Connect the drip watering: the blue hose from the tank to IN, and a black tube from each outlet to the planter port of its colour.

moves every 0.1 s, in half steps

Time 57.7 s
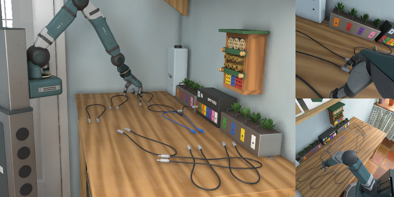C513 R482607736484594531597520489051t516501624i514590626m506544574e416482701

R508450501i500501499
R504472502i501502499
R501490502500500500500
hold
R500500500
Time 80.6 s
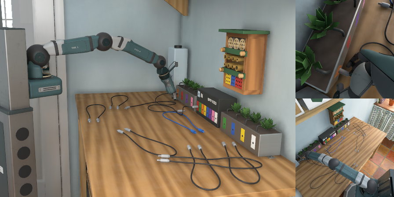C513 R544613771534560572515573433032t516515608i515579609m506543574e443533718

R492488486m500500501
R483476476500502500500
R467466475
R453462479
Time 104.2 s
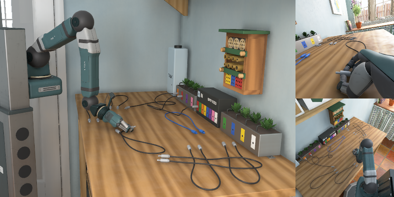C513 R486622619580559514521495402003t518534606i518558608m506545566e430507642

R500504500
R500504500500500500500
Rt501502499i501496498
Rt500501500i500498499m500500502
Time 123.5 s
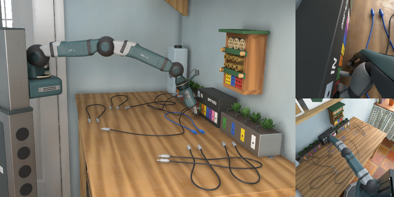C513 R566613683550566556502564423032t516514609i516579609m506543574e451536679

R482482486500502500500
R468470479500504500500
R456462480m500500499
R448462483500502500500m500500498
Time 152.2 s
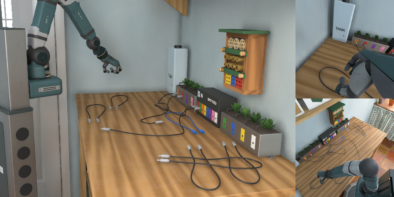C513 R449582760487588545599510508011t517528607i517566608m506543574e384467695

B487500492
B473500482
B460501473
B449502466
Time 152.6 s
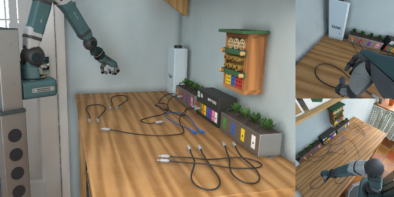C513 R446582749489589545599510503011t517528607i517566608m506543574e377467687

B441502463
R499500498 B436502461
B436502460
B438502460
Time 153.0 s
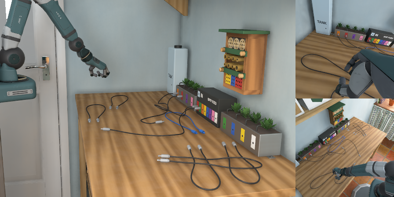C513 R434582722495588546599510492011t517528607i517566608m506543574e360467668

B444502464
B454501470
B467501479
B480501487
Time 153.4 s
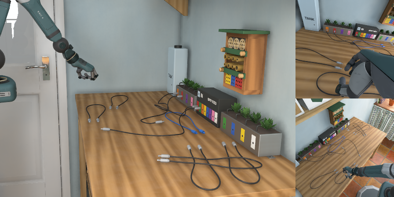C513 R423582701499588547598510483011t517528607i517566608m506543574e344467655

R502502503 B493500493
B503500492
B511500481
R504502499 B516500468
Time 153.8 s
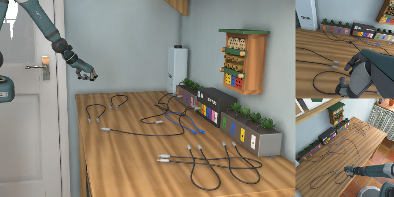C513 R425582698500588547597510480011t517528607i517566608m506543574e345467654

R503500498 B521500456
B525499446
B530499435
R502502499500500500500 B533498429
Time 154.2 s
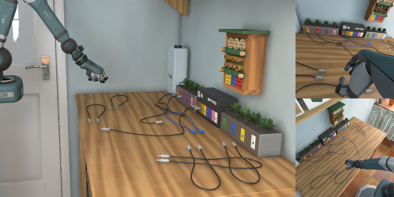C513 R442582685507589546593510466011t517528607i517566608m506543574e356467653

B536498424
R500500497 B538497419
B540497417
B540497417
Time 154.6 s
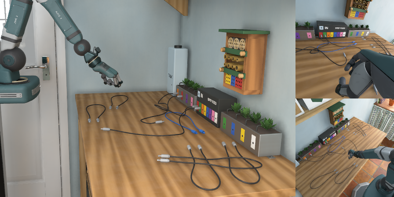C513 R461582663516589544585510448011t517528607i517566608m506543574e372467648

B539497419
B537497421
B535497427
B532498435
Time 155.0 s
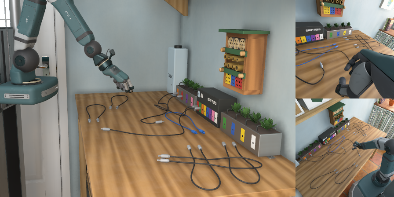C513 R479582630527589538569510428011t517528607i517566608m506543574e388467640

B528498443
R500500500 B523498453
B518499463
R498498501 B513499475
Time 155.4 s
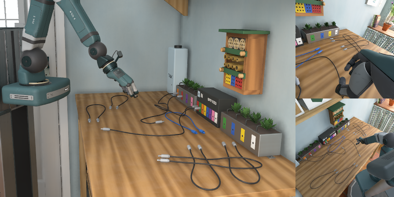C513 R486583610532589534558510419011t517528607i517566608m506543574e396467633

B507499486
R500498503
R498500501
hold
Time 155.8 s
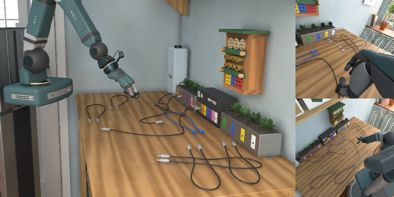C513 R486582607533588533556510418011t517528607i517566608m506543574e398467631

hold
hold
R512516516500496497500t500499500i500501500 B500500500
R526536533499492496500
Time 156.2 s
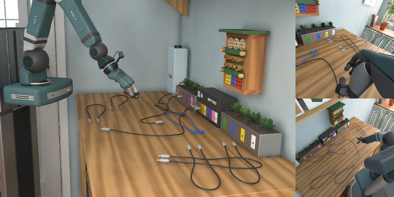C513 R487583608533588533557510418012t517528607i517566608m506543574e399467631

R539554548500488493500
R545562556499484491500
R548568564499484488500
R551570567499484488500
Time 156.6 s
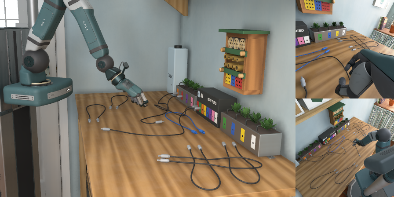C513 R495594617534587536564506424013t517528607i517567608m506543574e415473630

R549568565500486490500
R546562561500486490500
R542552556501488492500
R537546552501488494500
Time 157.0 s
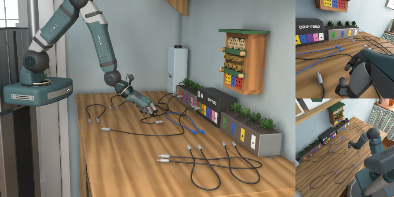C513 R506609631536584540573501431013t517528607i517567608m506543574e432484632

R531538544500490497500
R526532536500492497500
R515518521
hold
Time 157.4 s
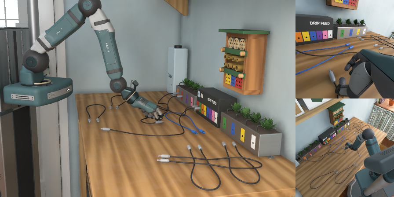C513 R511615638535584542577500436013t517528607i517567608m506543574e439490635

hold
hold
R503502505505504497500
R507506510509506491500
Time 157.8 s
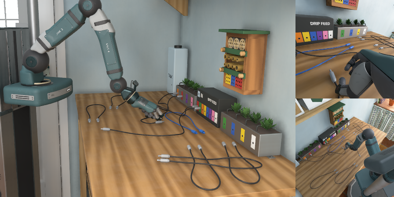C513 R511615639536583543576500435013t517528607i517567608m506543574e439491635

R508508511511508487500
R508510511511508487500
R508508511512508489500
R509508513513508488500
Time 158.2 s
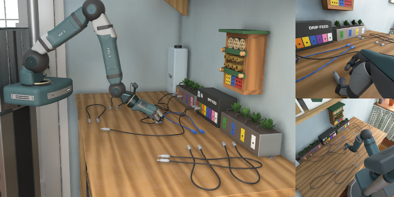C513 R514617641545576547572499431013t517528607i517567608m506543574e443495636

R509508513513506488500
R509510513513506488500
R508510511512506489500
R508514511512504489500
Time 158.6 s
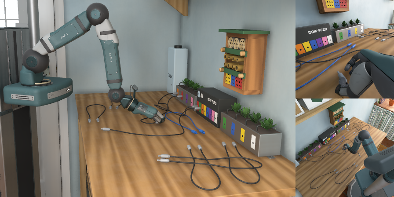C513 R516618644554567551569500428013t517528607i517567608m506543574e447500637

R506522508509504491500
R502526503
R500518500
R500506500
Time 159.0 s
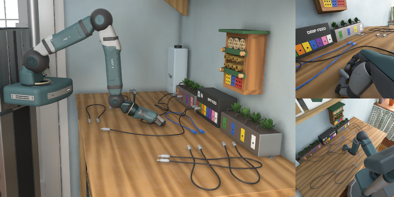C513 R517622645557563553568500427013t517528607i517567608m506543574e451505638

hold
hold
Rt500505500i500495500
hold
hold
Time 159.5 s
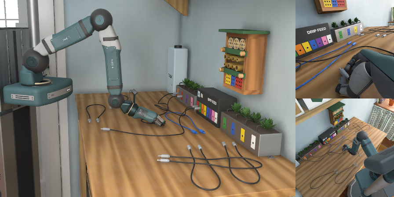C513 R517622645557563553568500427010t517529607i517565608m506543574e451505637

Ri501495500
Ri501495500
Rt500499500i500497500
Rt500500498i500498498m500500499
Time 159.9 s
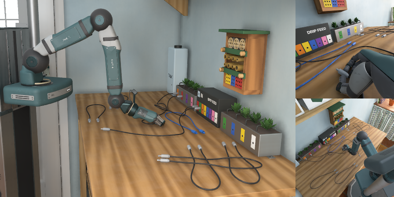C513 R517622645557563553568500427005t518532607i518560609m506543574e451505637

Rt501506497i501493497m500500497
Rt501509495i502491495
Rt501508497m501500497
R500502503502500499500t500508497i501492496m501500497
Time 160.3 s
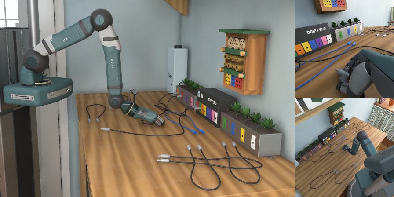C513 R517622645557563553568500427002t518533605i519558607m506544572e451505637

R500504503501500494500
R498504501501500492500m500500497
R498504501500500490500t501508497m500500497
R498504501501500492500
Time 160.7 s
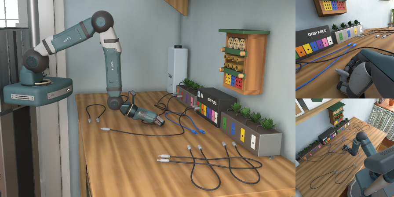C513 R517622645561560553568496427002t518534606i518558608m506545570e452507637

hold
Ri502491496m500500497
hold
hold
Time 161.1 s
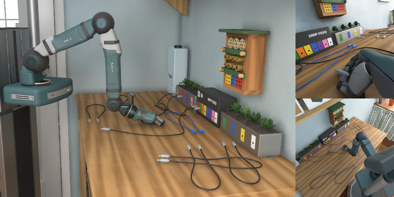C513 R517622645562558553568495427002t518534606i519557608m506545568e452508637

Rt501510496i502490494m500500497
hold
Rm500500497
R500498503m500500497
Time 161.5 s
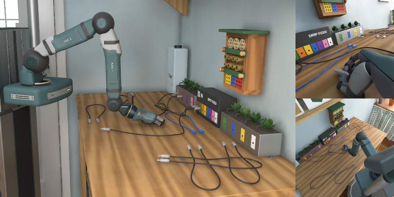C513 R517622645562558553568495427002t518534606i520557608m506546566e452508637

R503478505501500502500
R511454509505500504500t501508497i500491495
R531438522514502512500t501505498i499494496m501500498
R552438539522504521500t501504499i499495497
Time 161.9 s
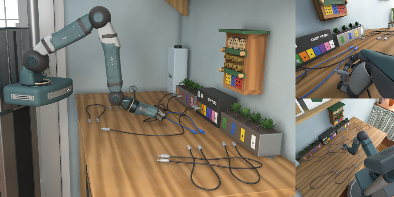C513 R520615648560558555567501426002t517535606i520557608m506546563e448501639

R565452547530510528500i500494497
R565472547533514533500t501506498i501493496
R561488544531518537500t501507497i501492496
R558496542530520538500t501508496i501491495m500500501
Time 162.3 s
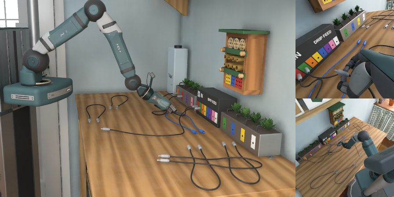C513 R531608656553557562559528424002t517535606i519558608m507546562e443495643

R556502541527522537500t501509496i502490495
R555504539524524537500t501510496i502489494
R557508538523526535500t502510496
R558512537518524532500
